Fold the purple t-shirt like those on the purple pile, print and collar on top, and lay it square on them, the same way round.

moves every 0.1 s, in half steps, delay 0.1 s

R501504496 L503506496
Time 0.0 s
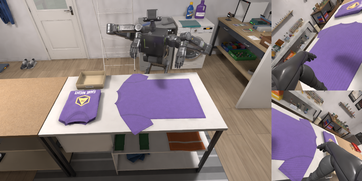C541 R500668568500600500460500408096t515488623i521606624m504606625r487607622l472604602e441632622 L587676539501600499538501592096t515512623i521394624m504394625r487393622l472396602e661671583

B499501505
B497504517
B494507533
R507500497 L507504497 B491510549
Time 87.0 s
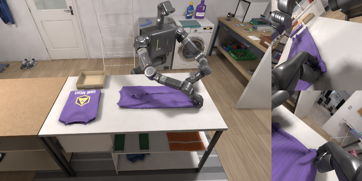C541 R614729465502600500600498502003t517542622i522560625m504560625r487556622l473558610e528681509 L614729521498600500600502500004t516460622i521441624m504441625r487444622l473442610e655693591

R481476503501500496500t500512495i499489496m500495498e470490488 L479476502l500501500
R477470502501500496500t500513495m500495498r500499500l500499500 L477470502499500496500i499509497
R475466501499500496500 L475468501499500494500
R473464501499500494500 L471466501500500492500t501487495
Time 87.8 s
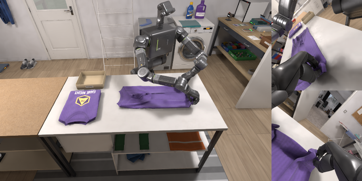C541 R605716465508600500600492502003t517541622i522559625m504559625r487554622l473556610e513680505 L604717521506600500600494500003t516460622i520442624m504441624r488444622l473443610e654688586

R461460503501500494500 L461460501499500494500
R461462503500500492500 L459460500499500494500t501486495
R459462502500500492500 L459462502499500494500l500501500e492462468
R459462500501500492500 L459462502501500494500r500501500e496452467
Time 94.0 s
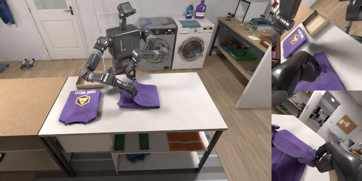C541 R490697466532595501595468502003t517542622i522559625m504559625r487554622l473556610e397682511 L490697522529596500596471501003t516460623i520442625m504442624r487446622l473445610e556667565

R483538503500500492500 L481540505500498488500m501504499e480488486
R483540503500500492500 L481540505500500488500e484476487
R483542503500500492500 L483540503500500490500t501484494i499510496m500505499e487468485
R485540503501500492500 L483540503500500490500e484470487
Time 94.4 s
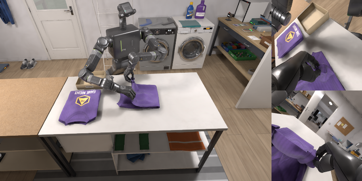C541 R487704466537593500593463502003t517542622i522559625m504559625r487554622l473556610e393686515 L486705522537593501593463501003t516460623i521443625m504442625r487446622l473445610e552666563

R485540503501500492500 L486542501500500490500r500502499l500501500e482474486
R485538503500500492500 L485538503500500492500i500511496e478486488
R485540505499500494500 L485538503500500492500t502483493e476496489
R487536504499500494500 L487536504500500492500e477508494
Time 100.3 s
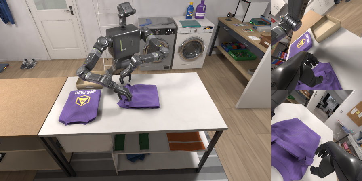C541 R476707466508600500600492502042t514518624i521575625m504575625r487576622l472578610e392679512 L475707522505600500599495512042t515482624i521424625m504425625r487424622l472422610e559668567

R528474501499500504500 L530474504499482506500
R526476503499500504500 L528476503499486504500
R524480502499500504500 L524480502499488504500
R514488503 L514490503500492502500
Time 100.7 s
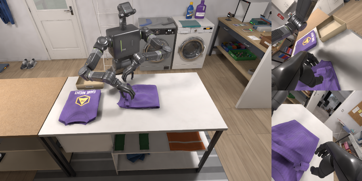C541 R481701466505600500600495502043t514518624i521576625m504576625r487576622l472578610e397677508 L481701522501600500597499524043t515482624i521424625m504424626r487424622l472421610e566667571

L506498503
hold
hold
R501504504501500506500 L508506501501504496500
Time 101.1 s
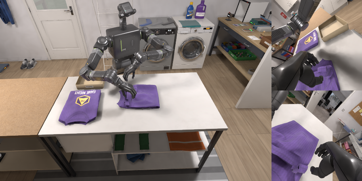C541 R483700466504600500600496502043t514518624i521576625m504576625r487576622l472578610e399677508 L482700522500600500596500527043t515482624i521424625m504424626r487424622l472421610e567667572

R505510507500500510500 L518512499501508492500
R506512509499500514500 L525516499502510490500
R504514511499500516500 L525518499502510488500
R504516511499500518500 L525520497503512486500
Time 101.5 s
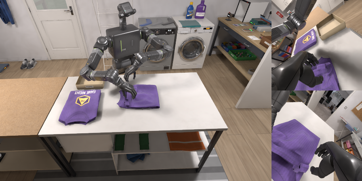C541 R483702467496600500600504502043t514518624i521576625m504576625r487576622l472578610e402676506 L486702522505600501597495522043t515482624i521424625m504424626r487424622l472421610e567666572

R504518511499500518500 L527520497503514486500
R504518511499500518500 L527522497503512486500
R504522511501500518500 L525524499501512486500
R506524511499500518500 L523526498501512486500
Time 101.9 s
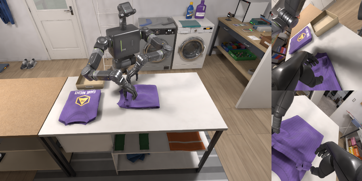C541 R483705468485599500599515502043t514518624i521576625m504576625r487576622l472578610e405675505 L491706520514599502598486514043t515482624i521424625m504424626r487424622l472421610e566665571

R504524509499500518500 L521526498500512488500
R503524507499500516500 L518526499502510488500
R501526504499500516500 L514528503500508488500
R503532505499500516500e520494494 L508530501500506488500
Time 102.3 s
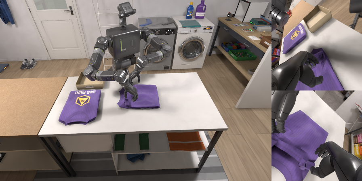C541 R484709470473596500596527502043t514518624i521576625m504576625r487576622l472578610e409675504 L496711520523597502597477506043t515482624i521424625m504424626r487424622l472421610e565665570

R503536505499500516500 L504534503500504490500e491494492
R502538502499500514500 L502536502500504490500
R502538502500500512500 L504534503500504490500
R500534502500500510500 L502530502
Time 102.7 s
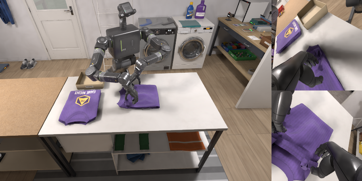C541 R484716470463593499593537501043t514518624i521576625m504576625r487576622l472578610e413675504 L497717519530595501595470503043t515482624i521424625m504424626r487424622l472421610e563665568

R497522504499500506500 L500520502499502496500
R485512503 L487512502
R473506503 L473506503
R457502500 L457502502
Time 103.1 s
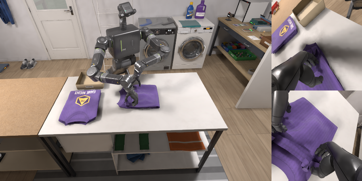C541 R483721470458591499591542501043t514518624i521576625m504576625r487576622l472578610e414676504 L497721519534594500594466501043t515482624i521424625m504424626r487424622l472421610e561666567

R447502500 L445500502
R445502500 L443502501
R449502501 L447502500
R451502501 L449502501
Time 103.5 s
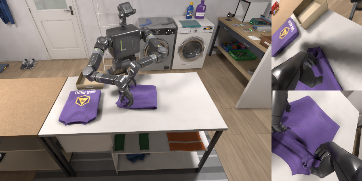C541 R473721470458591499591542501043t514518624i521576625m504576625r487576622l472578610e405676506 L486721520534594500594466501043t515482624i521424625m504424626r487424622l472421610e554667564

R449502501 L447502502
R451500501 L447502502
R455502502 L449502501
R461502501 L457502500
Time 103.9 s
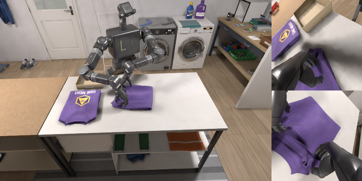C541 R462721470458591499591542501043t514518624i521576625m504576625r487576622l472578610e396676508 L476722519534594500594466501043t515482624i521424625m504424625r487424622l472421610e545667561

R467502500 L465502502
R477498502 L475498501e479488492
R483496503 L483494503500498502500e487486493
R487488502500500498500 L489488502499498504500
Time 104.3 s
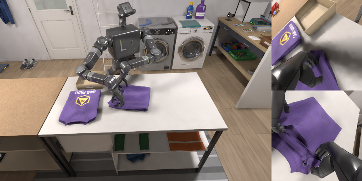C541 R455721469458591499591542501043t514518624i521576625m504576625r487576622l472578610e391675510 L468722519534594500594466501043t515482624i521424625m504424625r487424622l472421610e539667559

R487482502501500494500 L491482502500498508500
R489474502500500492500 L493474503500498510500
R491472502500500492500 L496470501500498510500
R493470503500500492500 L498470502498498510500e513484498
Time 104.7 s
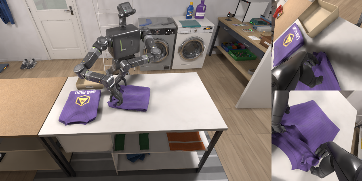C541 R453718469462592499592538501043t514518624i521576625m504576625r487576622l472578610e388673511 L466718519530595501595470503043t515482624i521424625m504424625r487424622l472421610e539666559

R495468503500500490500 L500470502498498510500e514476499
R498472502500500492500 L500472502500498510500e514474499
R500476502500500492500 L500476502500498508500e512476500
R500488502501500496500 L502488502499498506500e508484500
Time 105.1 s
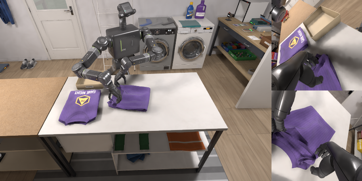C541 R452712469468595499595532501043t514518624i521576625m504576625r487576622l472578610e384671512 L465712519523597501597477504043t515482624i521424625m504424625r487424622l472421610e542662559

R500494502
hold
hold
hold
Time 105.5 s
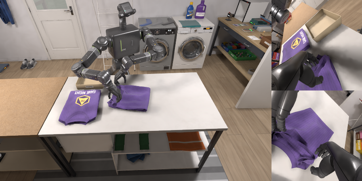C541 R452710469469595499595531501043t514518624i521576625m504576625r487576622l472578610e384670512 L465710519521598501598479505043t515482624i521424625m504424625r487424622l472421610e544661559

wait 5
R502498500 L506496503500494500500
R507494497500500498500 L511492506500488502500
R509490496 L515488505500484502500
R509488496501502496500 L517486505500482502500
R509488496499502496500 L517486505500480502500
